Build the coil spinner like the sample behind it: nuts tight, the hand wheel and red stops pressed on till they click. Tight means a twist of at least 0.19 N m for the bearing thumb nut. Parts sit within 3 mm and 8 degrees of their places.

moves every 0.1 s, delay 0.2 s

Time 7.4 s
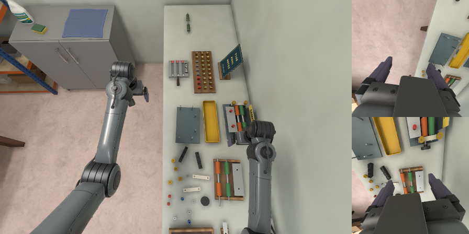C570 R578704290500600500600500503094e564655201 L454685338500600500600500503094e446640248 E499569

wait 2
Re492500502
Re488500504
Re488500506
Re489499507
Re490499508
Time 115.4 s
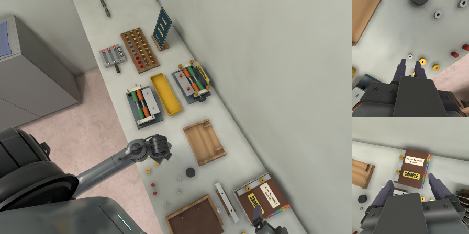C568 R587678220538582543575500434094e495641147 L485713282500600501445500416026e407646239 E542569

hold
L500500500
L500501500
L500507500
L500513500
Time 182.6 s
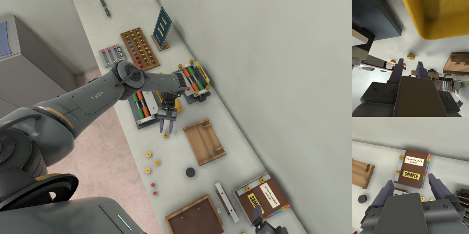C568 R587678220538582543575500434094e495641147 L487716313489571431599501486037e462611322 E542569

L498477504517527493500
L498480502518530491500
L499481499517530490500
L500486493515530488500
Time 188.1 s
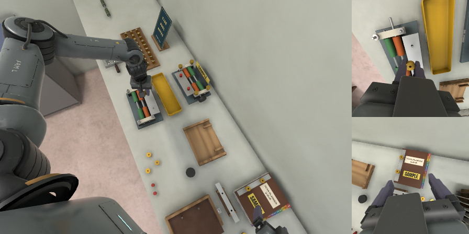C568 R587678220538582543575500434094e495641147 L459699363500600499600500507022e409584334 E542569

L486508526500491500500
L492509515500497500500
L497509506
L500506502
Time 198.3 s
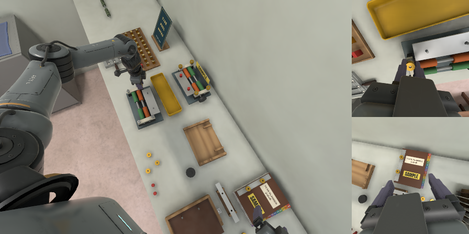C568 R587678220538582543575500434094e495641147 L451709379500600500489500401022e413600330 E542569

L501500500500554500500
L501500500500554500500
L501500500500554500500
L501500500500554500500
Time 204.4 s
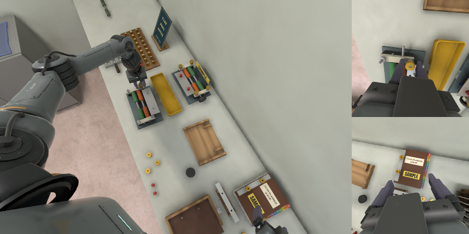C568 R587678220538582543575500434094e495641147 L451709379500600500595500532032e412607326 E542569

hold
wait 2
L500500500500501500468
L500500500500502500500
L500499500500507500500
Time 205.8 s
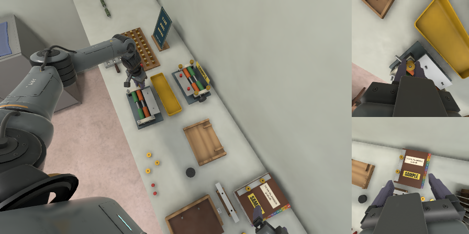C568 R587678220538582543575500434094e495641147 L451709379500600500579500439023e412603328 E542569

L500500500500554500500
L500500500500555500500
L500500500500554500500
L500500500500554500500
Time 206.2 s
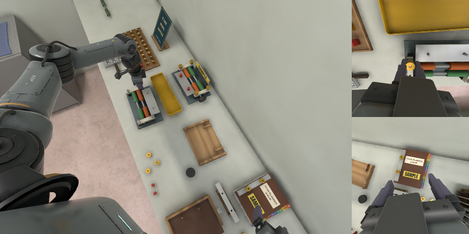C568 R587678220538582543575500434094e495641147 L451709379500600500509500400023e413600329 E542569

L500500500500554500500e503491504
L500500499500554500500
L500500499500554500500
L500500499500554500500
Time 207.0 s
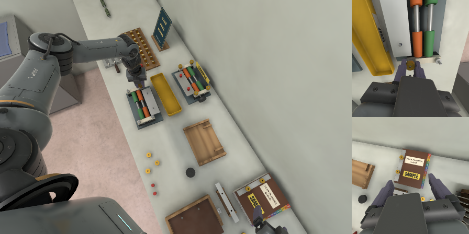C568 R587678220538582543575500434094e495641147 L451709379500600500400500499023e415594332 E542569

L500500499500554500500
L500500499500553500500
L499500499500554500500
L499500499500554500500
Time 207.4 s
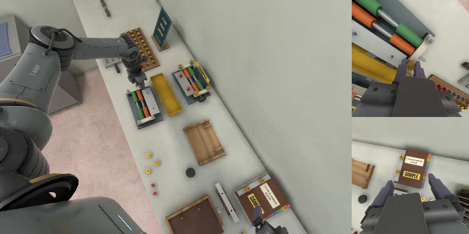C568 R587678220538582543575500434094e495641147 L451709379500600500432500573023e417590334 E542569

L499500499500554500500
L499499500500554500500
L499499500500550500500
L499499500500531500500
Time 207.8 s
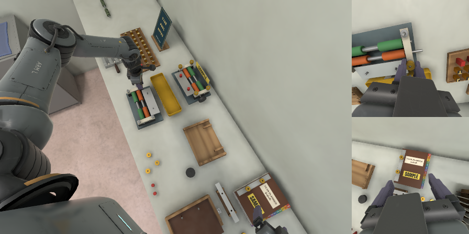C568 R587678220538582543575500434094e495641147 L451709379500600500508500600023e419587335 E542569

L499499500500511500500
hold
hold
L499499500500498500510
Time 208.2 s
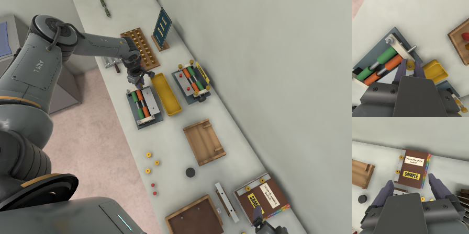C568 R587678220538582543575500434094e495641147 L451709379500600500545500589023e421585336 E542569

L499499500500496500509
L499499500500492500500
L499499500500485500500
L500500500500469500500
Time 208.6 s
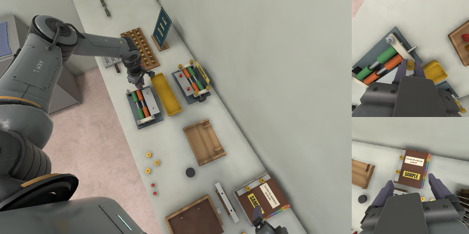C568 R587678220538582543575500434094e495641147 L451709379500600500542500591023e421585336 E542569

L501500500500454500500
L500500500500447500500
L499500500500446500500e497504499
L500500500500446501500
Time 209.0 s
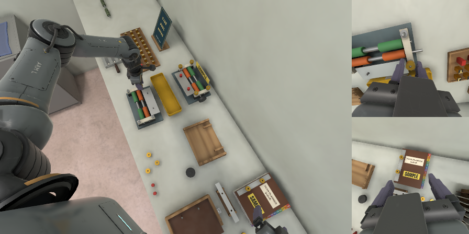C568 R587678220538582543575500434094e495641147 L451709379500600500489500599032e419587335 E542569

L502500501500446500500
L500501500500446500500
L499500500500446500500
L500499500500446500500
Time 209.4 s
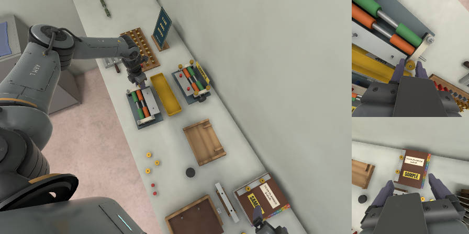C568 R587678220538582543575500434094e495641147 L451709379500600500419500559032e417590334 E542569

L500500500500446500500
L500500500500446500500
L500500500500446500500
L500500500500446500500
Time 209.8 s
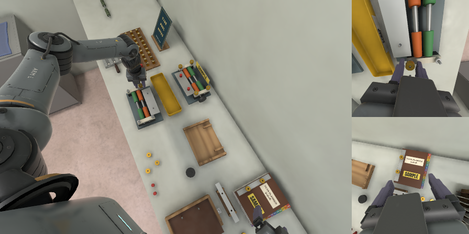C568 R587678220538582543575500434094e495641147 L451709379500600500402500481032e415594333 E542569

L500500500500446500500
L500500500500446500500
L500500500500446500500
L500500500500446500500
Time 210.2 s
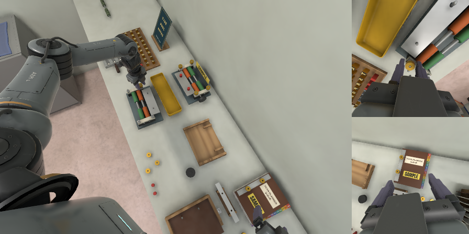C568 R587678220538582543575500434094e495641147 L451709379500600500448500415032e413597331 E542569

L500500500500446500500e500505498
L500500500500446500500
L501500500500446500500
L500501499499446500500
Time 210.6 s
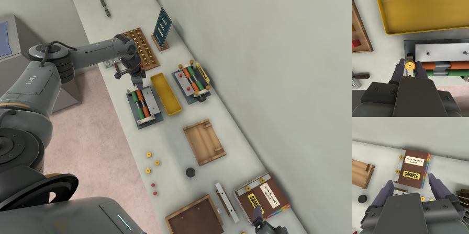C568 R587678220538582543575500434094e495641147 L451709379500600500528500404032e413600329 E542569

L500501500500446500500
L500500500500446500500
L500500500500446500500
L500500500500446500500e499505497
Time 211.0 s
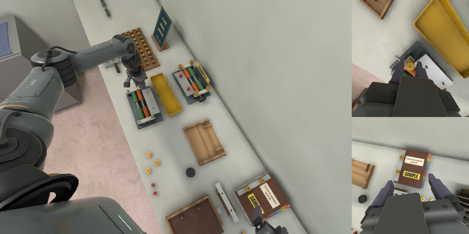C568 R587678220538582543575500434094e495641147 L451709379500600500589500455032e413604328 E542569

L500500500500450500500
L500500500500469500500
L500500500
hold
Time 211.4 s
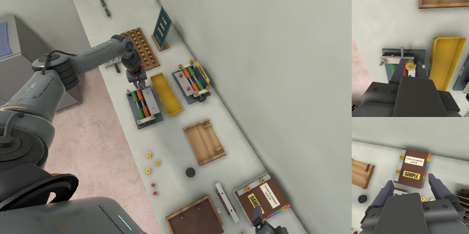C568 R587678220538582543575500434094e495641147 L451709379500600500596500529032e412606326 E542569

hold
L500500500500501500468
L500500500500503500500
L500500500500507500500
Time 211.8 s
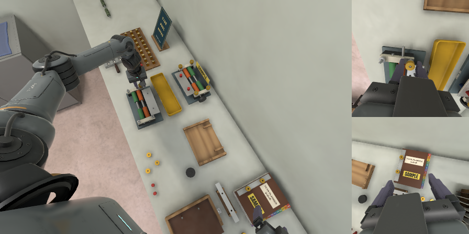C568 R587678220538582543575500434094e495641147 L451709379500600500595500532032e412607326 E542569

L500500500500514500500
L500500500500531500500
L500500500500546500500
L500500500500552500500
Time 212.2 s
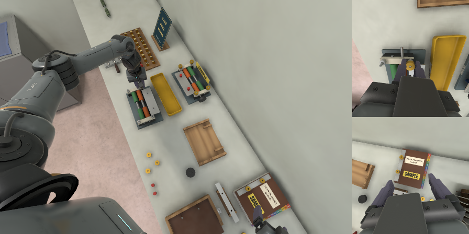C568 R587678220538582543575500434094e495641147 L451709379500600500599500514023e412607326 E542569

L500500500500554500500
L500500500500554500500
L500500500500555500500
L500500500500554500500e501490505
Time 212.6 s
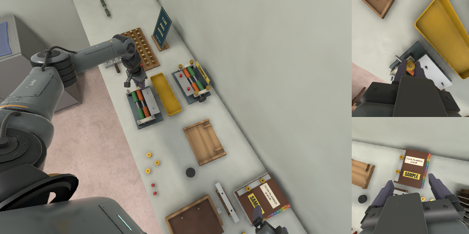C568 R587678220538582543575500434094e495641147 L451709379500600500580500439023e413604328 E542569

L500500500500554500500
L500500500500554500500
L500500500500554500500
L500500500500554500500
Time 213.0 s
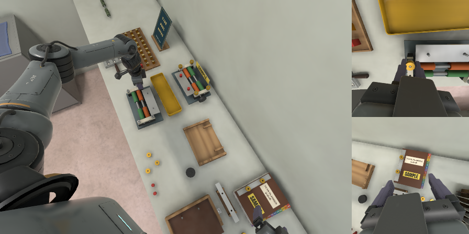C568 R587678220538582543575500434094e495641147 L451709379500600500509500400023e413600330 E542569

L500500500500554500500
L500499499500554500500
L500499499500555500500
L500499499500554500500e504490505
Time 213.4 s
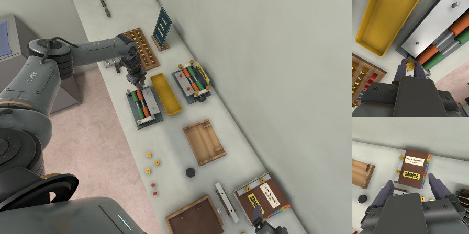C568 R587678220538582543575500434094e495641147 L451709379500600500433500426023e414597331 E542569

L500499499500554500500
L500499499500554500500
L500499499500554500500
L500499499500554500500
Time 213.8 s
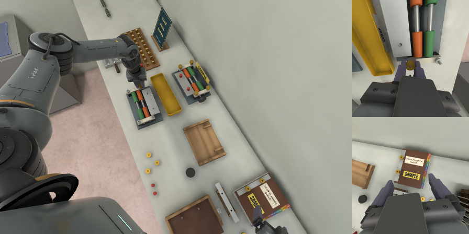C568 R587678220538582543575500434094e495641147 L451710379500600500400500499023e415594333 E542569

L500499499500555500500
L500499499500555500500
L500499499500554500500
L499499499500554500500
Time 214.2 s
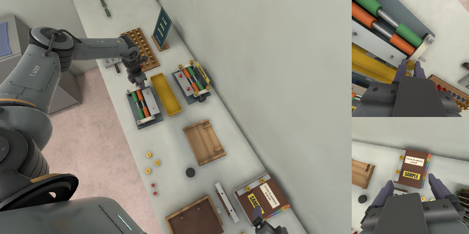C568 R587678220538582543575500434094e495641147 L451710379500600500432500573023e417591334 E542569

L499499500500554500500e507489505
L499499500500554500500
L499499500501550500500
L499499500501531500500
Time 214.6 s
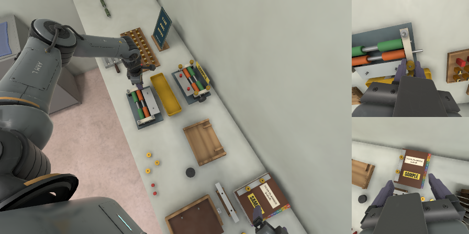C568 R587678220538582543575500434094e495641147 L451710379500600500507500600023e419587335 E542569

L499499500500511501500
hold
hold
L499499500500499500510
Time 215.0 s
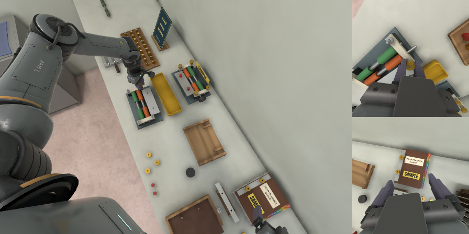C568 R587678220538582543575500434094e495641147 L451709379500600500545500590023e421585336 E542569

L499499500500497500508
L499499500500492501500
L499499500500485500500
L501499500500469500500
L501500500500454500500
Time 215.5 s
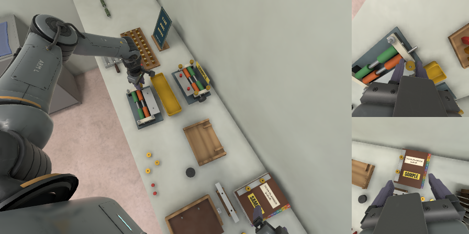C568 R587678220538582543575500434094e495641147 L451709379500600500537500593033e421585336 E542569

L500501500500447500500
L499500500500445500500
L500500500500445500500
L501500500500445500500
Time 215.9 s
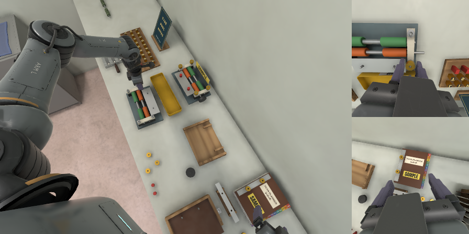C568 R587678220538582543575500434094e495641147 L451709379500600500469500595031e418588335 E542569

L500500500500446500500
L500500500500446500500
L500500500500446500500
L500500500500445500500e498505498
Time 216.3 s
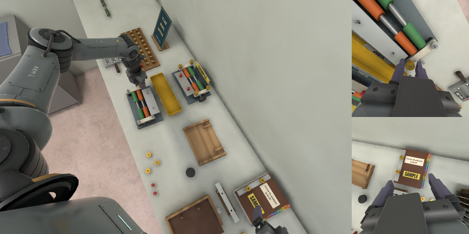C568 R587678220538582543575500434094e495641147 L451709379500600500408500540031e416592334 E542569

L500500500500445500500
L500500500500446500500
L500500500500446500500
L500500500500446500500
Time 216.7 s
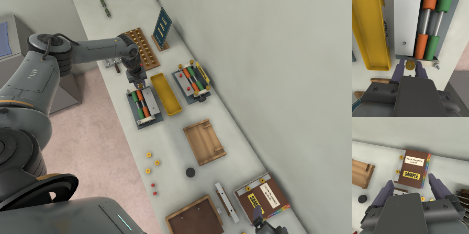C568 R587678220538582543575500434094e495641147 L451709379500600500409500459031e415595332 E542569

L500500500500445500500
L500500500500445500500
L500500500500446500500
L500500500500446500500
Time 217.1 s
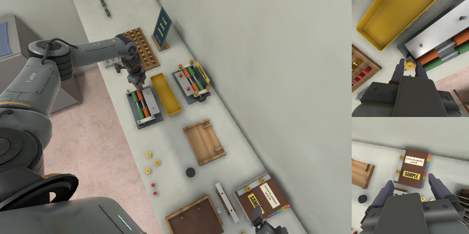C568 R587678220538582543575500434094e495641147 L451709379500600500469500405031e413598330 E542569

L501500500500446500500e500505498
L501500499500445500500
L500500500500445500500
L500501500500449500500
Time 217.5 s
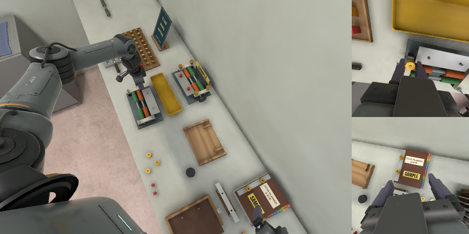C568 R587678220538582543575500434094e495641147 L451709379500600500550500413031e413601329 E542569

L500501500500469499500
L500500500500490499500
hold
L500499500500500500500
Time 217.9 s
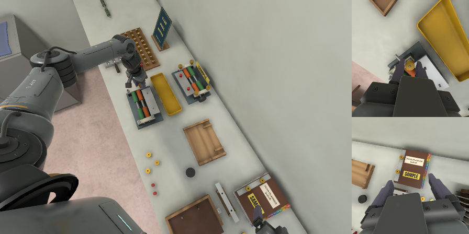C568 R587678220538582543575500434094e495641147 L451709379500600500590500456031e412604327 E542569

hold
L500500500
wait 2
L501500501
hold
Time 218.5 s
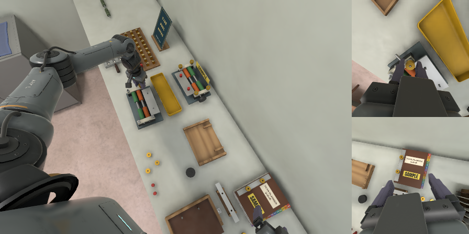C568 R587678220538582543575500434094e495641147 L451709379500600500590500456031e412604327 E542569

hold
hold
L500500500500501500469
L500500500500503500500
L500500500500507500500
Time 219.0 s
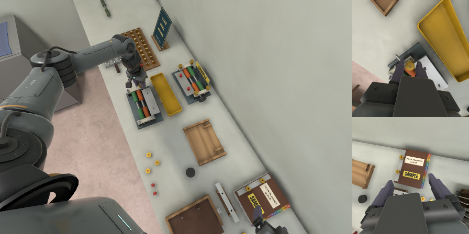C568 R587678220538582543575500434094e495641147 L451709379500600500590500456031e412604327 E542569

L500500500500514500500
L501500500500529500500
L501500500500544500500
L501500500500551500500
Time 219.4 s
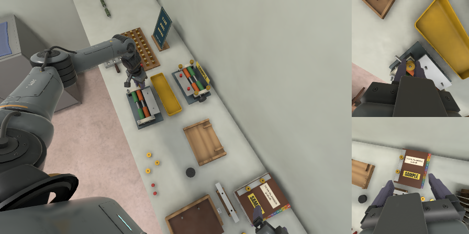C568 R587678220538582543575500434094e495641147 L451709379500600500584500445023e412604328 E542569

L501500500500552500500
L501500500500552500500e503490505
L500500500500552500500
L500500500500552500500
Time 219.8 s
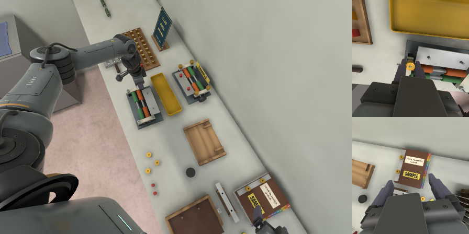C568 R587678220538582543575500434094e495641147 L451709379500600500526500404023e413601329 E542569

L501500500500552500500
L501500500500552500500
L501500500500552500500
L501500500500552500500
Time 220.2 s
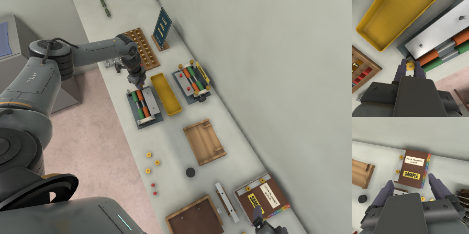C568 R587678220538582543575500434094e495641147 L451709379500600500450500414023e414598331 E542569

L501500500500552500500
L501500500500552500500
L501499500500552500500
L501499500500552500500e505490505
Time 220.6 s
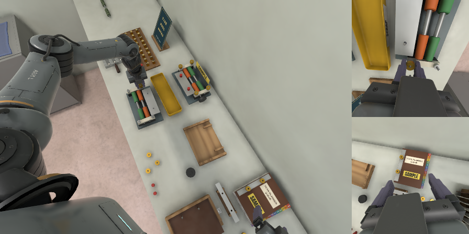C568 R587678220538582543575500434094e495641147 L451709379500600500403500475023e415595332 E542569

L501499500500551500500
L501499500500545500500
L501499500500536500500
L501499500500528500500
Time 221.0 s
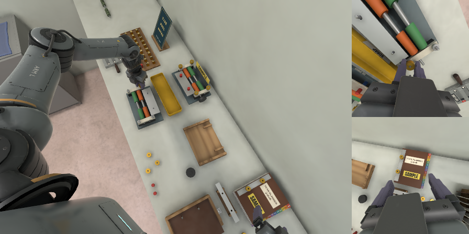C568 R587678220538582543575500434094e495641147 L451709379500600500414500551023e417591334 E542569

L501499500500521500500
L501499500500512500500
hold
hold
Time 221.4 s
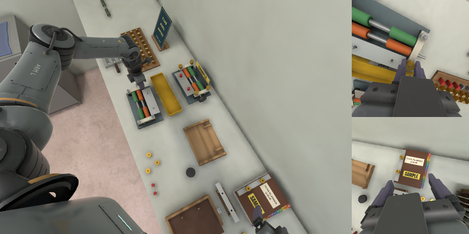C568 R587678220538582543575500434094e495641147 L451709379500600500444500583023e418590335 E542569

L501499500500514500500
L501499500500527500500
L501499500500531499500
L500500500500528499500
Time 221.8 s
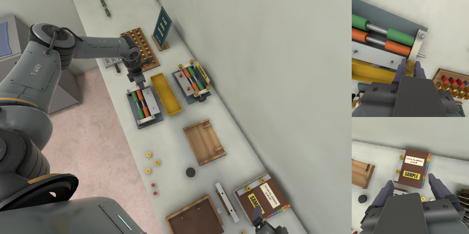C568 R587678220538582543575500434094e495641147 L451709379499600500453500588024e418589335 E542569

L499500500500517500500
hold
L499500500
hold
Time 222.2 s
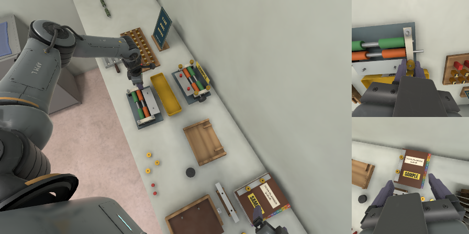C568 R587678220538582543575500434094e495641147 L451709379500600500489500599022e419588335 E542569

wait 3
L498500500
hold
hold
L498500500500513500500
L498500500500523500500
L498500500500518501500
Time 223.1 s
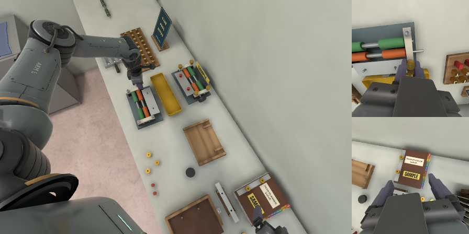C568 R587678220538582543575500434094e495641147 L451709379500600500492500600022e419588335 E542569

hold
hold
L498500500500503500510
L498500500500503500509
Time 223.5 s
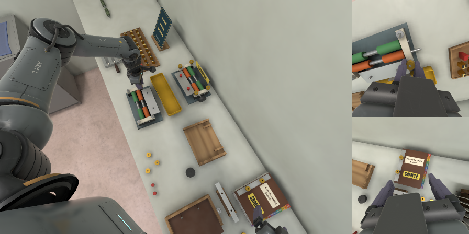C568 R587678220538582543575500434094e495641147 L451709379500600500510500599022e419587336 E542569

hold
hold
hold
hold
hold
